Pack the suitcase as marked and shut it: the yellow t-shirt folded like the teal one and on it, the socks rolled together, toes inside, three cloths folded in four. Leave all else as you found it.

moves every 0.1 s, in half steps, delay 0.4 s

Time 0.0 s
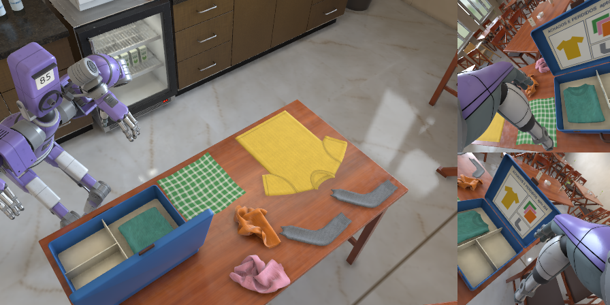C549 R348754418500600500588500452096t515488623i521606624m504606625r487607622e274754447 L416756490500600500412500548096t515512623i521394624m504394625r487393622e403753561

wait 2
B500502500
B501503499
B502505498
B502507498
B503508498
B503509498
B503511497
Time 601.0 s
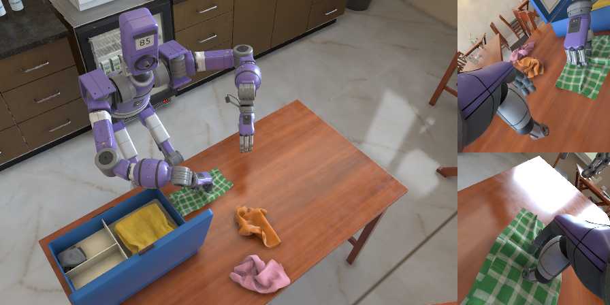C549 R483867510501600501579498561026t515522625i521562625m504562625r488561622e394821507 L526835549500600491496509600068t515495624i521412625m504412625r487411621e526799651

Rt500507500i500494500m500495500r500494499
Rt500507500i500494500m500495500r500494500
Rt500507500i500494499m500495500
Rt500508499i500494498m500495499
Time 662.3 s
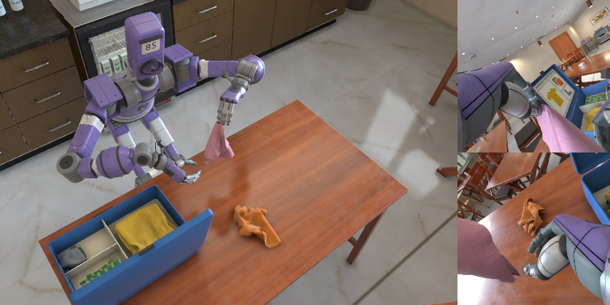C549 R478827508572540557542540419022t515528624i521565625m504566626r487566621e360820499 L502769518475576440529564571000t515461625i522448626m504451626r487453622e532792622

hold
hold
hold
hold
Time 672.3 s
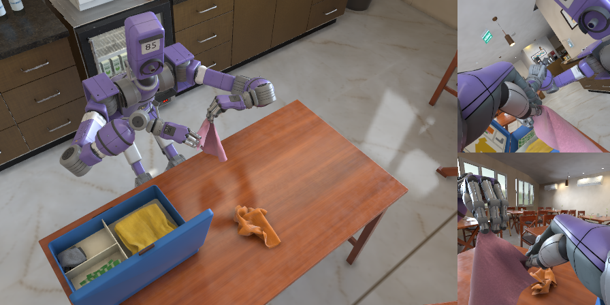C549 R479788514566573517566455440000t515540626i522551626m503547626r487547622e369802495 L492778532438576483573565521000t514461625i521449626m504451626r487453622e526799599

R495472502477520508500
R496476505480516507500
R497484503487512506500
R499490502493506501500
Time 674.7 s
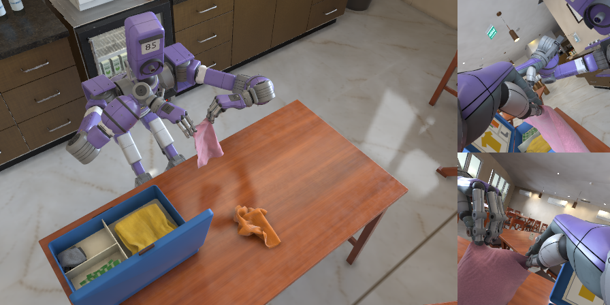C549 R476778513558579479557443441000t515540626i522551626m503547626r487547622e379786497 L492778531441577476571563530000t515461625i522449626m504451626r487453622e528801603

R500494500497502501500 L501500496500466500500
R500494500 L501502498500468500500
R500494500 L501504498501468498500
R498492499 L501502498501468498500e505482545
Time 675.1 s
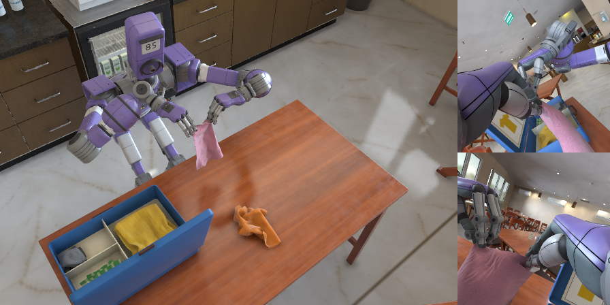C549 R476776513557579478556443441000t515540626i522551626m503547626r487547622e380785497 L493778530450578463563563547000t515461625i522449626m504451626r487453622e531801614

R498492499499502502500 L501502498501466498500
R499494502 L499502497501466498500
R501494503 L499504497503466499500
R500494500 L499504497502468501500
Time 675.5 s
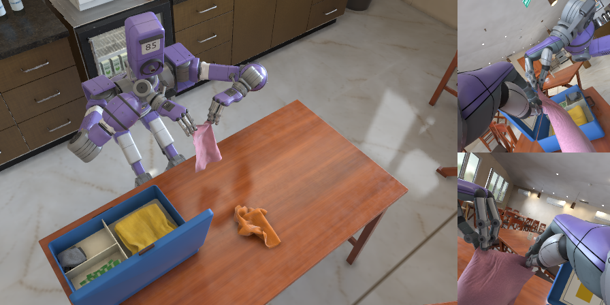C549 R476775513556579477556443441000t515540626i522551626m503547626r487547622e380784497 L493779529461579452550562561000t515461625i522448626m504450626r487453622e533800624

R498492499 L500502496502468501500
R498492499497500501500 L498504495503468499500
R500492500 L497504497503466499500
R500492500499502502500 L497504497503466499500
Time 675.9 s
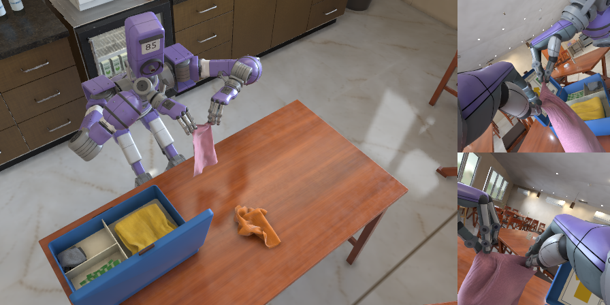C549 R476774514556580476556443440000t515540626i522551626m503547626r487547622e381783497 L493779528473580446535561571000t515461625i522448626m504450626r487453622e533796630

R500492500 L496504494503466499500
R498492499 L496506494503468499500e496476490
R498492499 L496506494503468499500
R500490500 L496506494502466501500
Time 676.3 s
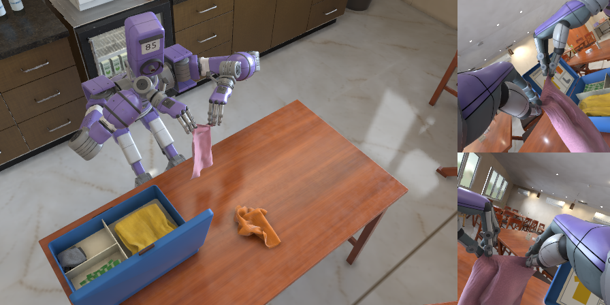C549 R476772514555580475556443441000t515540626i522551626m503547626r487547622e382782498 L493780527489581442514559579000t515460625i522448626m504450626r487453622e532791634

R500490500497502501500 L494506493502468501500
R500494500 L496504494503474499500
R500496500 L497502497501482498500
L499502497501490498500
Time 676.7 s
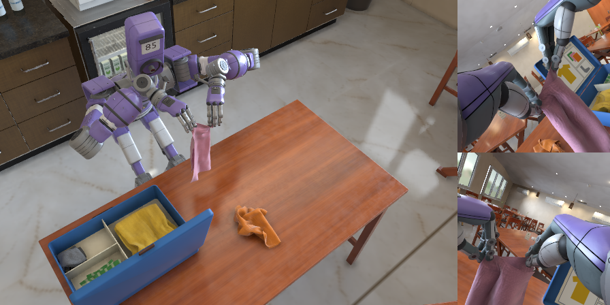C549 R476771513554580475556443440000t515540626i522551626m503547626r487547622e382781498 L493781526502582442497558581000t514460625i522448626m504454625r487453622e532787632

hold
hold
hold
hold
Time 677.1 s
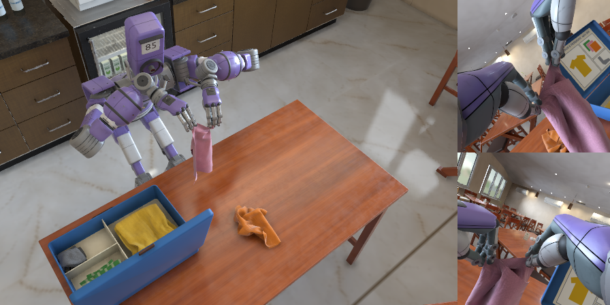C549 R476770513554580473556442440000t515540626i522551626m503547626r487547622e383780498 L492782525513582444483557580000t514459625i522448626m504455624r487453622e530783625

L500502500499500502500t502491497i499506498m500497501r500496500
Lt501503499i499495500m499485503r499486501
Lt501515500i499487500m499476503r500477502
Lt501518500i499484499m500483501r500485500
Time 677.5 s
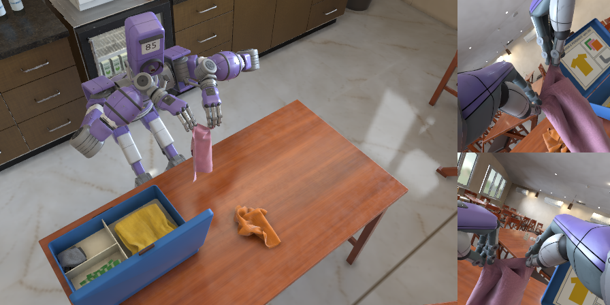C549 R476770513554580473556442441000t515540626i522551626m503547626r487547622e383780498 L493782525513582444483557580000t514459625i522447626m504455624r487453622e530783625

Lt501517500i499485498m500485499r501493499
Lt500507500i500492499m500495499r501496498
Lt500501500i500498500
hold
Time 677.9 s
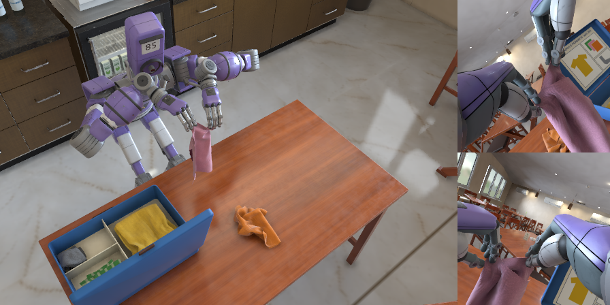C549 R476770513554580473556442440000t515540626i522551626m503547626r487547622e383780498 L493782525512582444482557580019t515470625i521437626m504435627r487434623e530783625

Li500502500
hold
L502498501
L503500503
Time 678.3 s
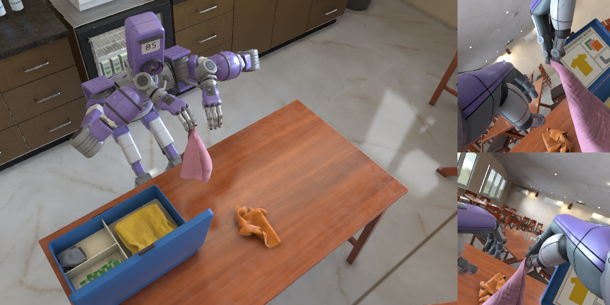C549 R476770513554580473556442440000t515540626i522551626m503547626r487547622e383780498 L493782525512582444482557580032t515477625i521429625m504430626r488431621e530783625

L507500505
L508500507
L507500505
hold
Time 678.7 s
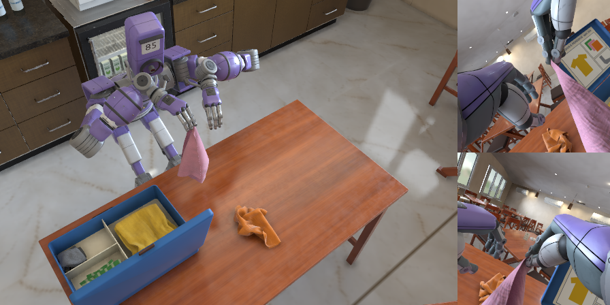C549 R476770513554580473556442440000t515540626i522551626m503547626r487547622e383780498 L493782525512582444482557580031t515476625i521431625m504430626r488430621e530783625

hold
hold
hold
hold
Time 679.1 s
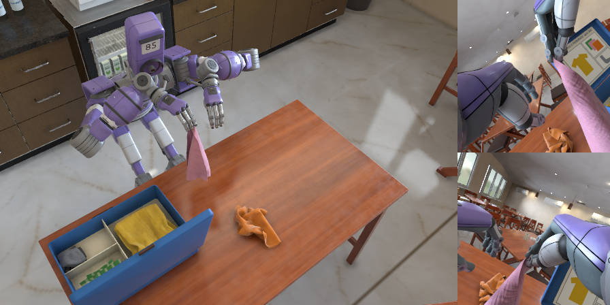C549 R476770513554580473556442440000t515540626i522551626m503547626r487547622e383780498 L494782526512582444482557580031t515476625i521431625m504430626r488430621e531784627

L520504515501502507500e503508529
L538508528503504514500e506520554
R501500503 L552514536504508521500e505528569
L554522537507508526500
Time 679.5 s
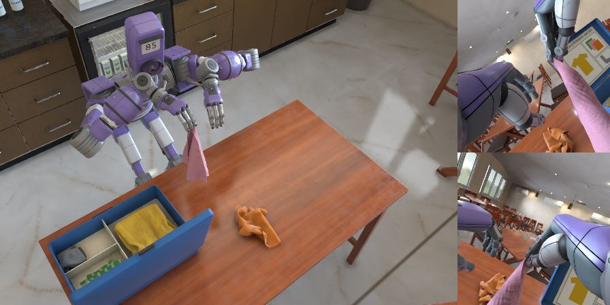C549 R476770513554580473556442440000t515540626i522551626m503547626r487547622e383780498 L494782526512582444482557580031t515476625i521431625m504430626r488430621e531784627

L543526528508506529500
L529532518507506531500
L523538512507506531500
L521546511507504531500
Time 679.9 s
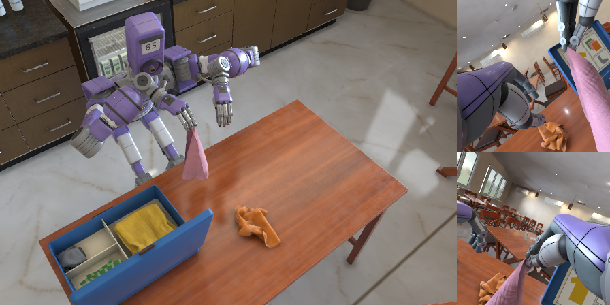C549 R476770514554580473556442441000t515540626i522551626m503547626r487547622e383780498 L504785533497584447478552583031t515476625i521431625m504430626r488430621e532789640

L518554509507504531500
L516560509507504531500
L515564506508504529500
L513570505508504529500
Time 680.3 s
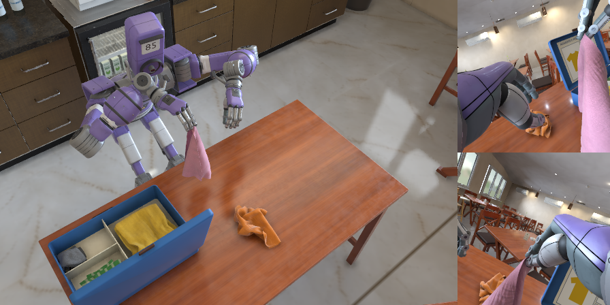C549 R476770513554580473556442441000t515540626i522551626m503547626r487547622e383780498 L508792537478584451471542586031t515476625i521431625m504430626r488430621e531794646

L511576504507502531500
L509580504507502531500e496520516
L506568502505504524500
L502550501504502517500
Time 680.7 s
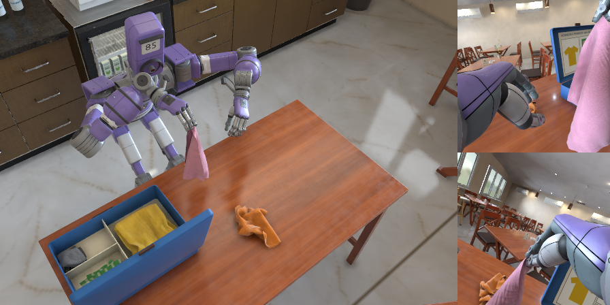C549 R476770513554580473556442440000t515540626i522551626m503547626r487547622e383780498 L511807539455578457465529589031t515476625i521431625m504430626r488430621e531801652

L500526500
L500508500501500503500
hold
hold
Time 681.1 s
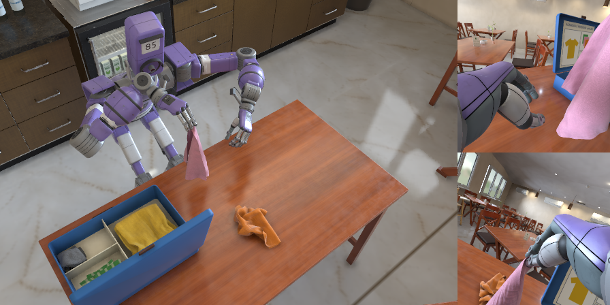C549 R476770514554580473556442440000t515540626i522551626m503547626r487547622e383780498 L511822539440570461462518591031t515476625i521431625m504430626r488430621e530805654

hold
hold
hold
hold
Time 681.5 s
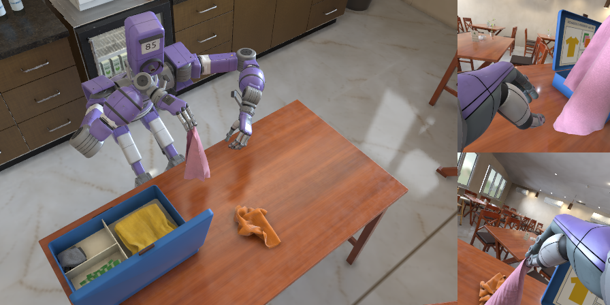C549 R476770513554580473556442440000t515540626i522551626m503547626r487547622e383780498 L511823539439569461462518591031t515476625i521431625m504430626r488430621e530806654

hold
hold
hold
hold
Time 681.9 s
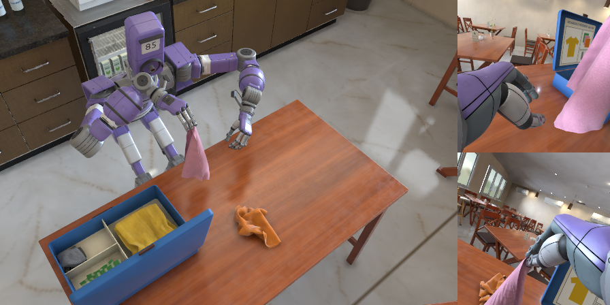C549 R476770513554580473556442440000t515540626i522551626m503547626r487547622e383780498 L511823539439569461462518591031t515476625i521431625m504430626r488430621e530806654

hold
hold
hold
hold
hold
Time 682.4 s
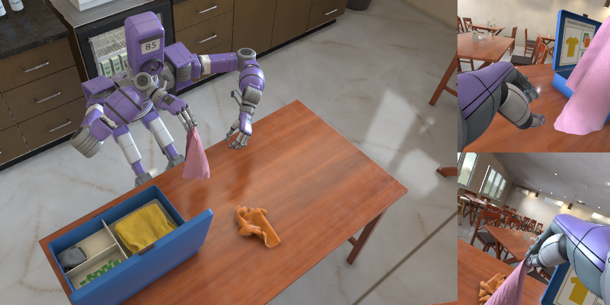C549 R476770514554580473556442440000t515540626i522551626m503547626r487547622e383780498 L511823539439569461462518591031t515476625i521431625m504430626r488430621e530806654

hold
hold
hold
hold
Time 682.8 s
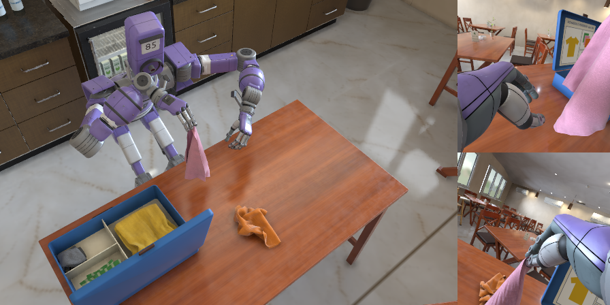C549 R476770514554580473556442440000t515540626i522551626m503547626r487547622e383780498 L511823539439569461462518591031t515476625i521431625m504430626r488430621e530806654

hold
hold
hold
hold
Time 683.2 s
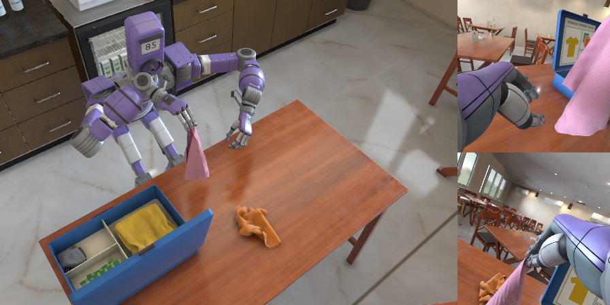C549 R476770514554580473556442440000t515540626i522551626m503547626r487547622e383780498 L511823539439569461462518591031t515476625i521431625m504430626r488430621e530806654

hold
hold
hold
hold
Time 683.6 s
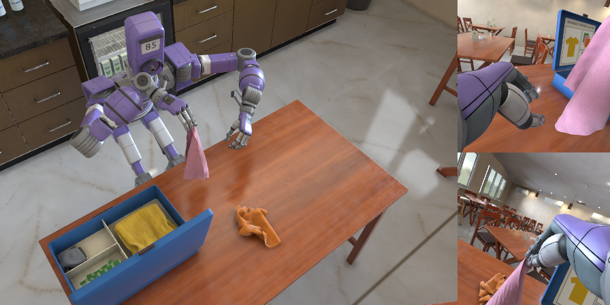C549 R476770514554580473556442440000t515540626i522551626m503547626r487547622e383780498 L511823539439569461462518591031t515476625i521431625m504430626r488430621e530806654

hold
hold
hold
R498500499500492500500 L498500495502502501500t500502500i500498500m500498500r500498500
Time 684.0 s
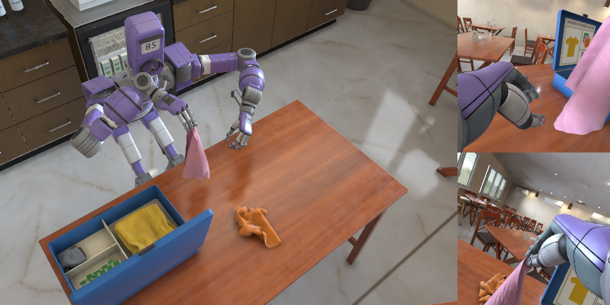C549 R476770514554580473556442440000t515540626i522551626m503547626r487547622e383780498 L511823539439569461462518591031t515476625i521431625m504430626r488430621e530806654

R496500499500484500500 L495498491t500505500i500495500m500496500r500495500
R495500496500476500500 L492498488502502501500
R496498494500472500500 L493498486504502501500
R495498496500470500500 L492498484503502503500
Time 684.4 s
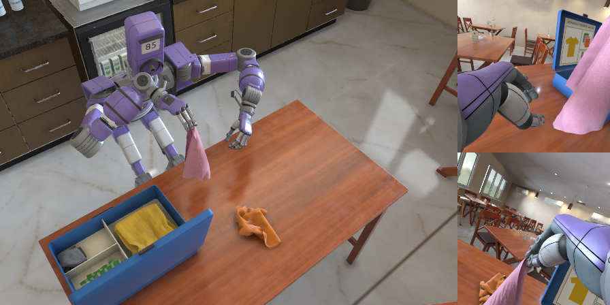C549 R476770514554580474557442441000t515540626i522551626m503547626r487547622e383780498 L511823539439569461462517591031t515476625i521431625m504430626r488430621e530806654

R495500496502470501500 L492498484503502503500
R495500496502472501500 L491498485503502503500
R496500494500470500500e472518500 L491498485504502501500
R495500496500470500500 L491498485504502501500e504496480
